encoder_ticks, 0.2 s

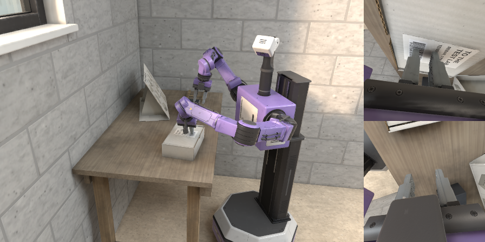R joints 154 47 65 123 -15 -112 42, 356 -159 194, 14 -8 -99, 86 -48 16, 40. L joints 106 32 85 94 -24 -90 -34, 454 -1 91, -24 -44 -86, 87 -49 1, 20. Torso joints 568. Base. Camera 826 1336 801, -22 -88 -43, -97 24 0
3802,2586,2790,3447,1881,771,2525,40,3253,2408,3010,3118,1777,1022,1666,20,568,0,0,2048

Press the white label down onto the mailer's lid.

3803,2585,2790,3446,1883,771,2526,40,3288,2424,3013,3083,1844,951,1671,40,567,0,0,2048
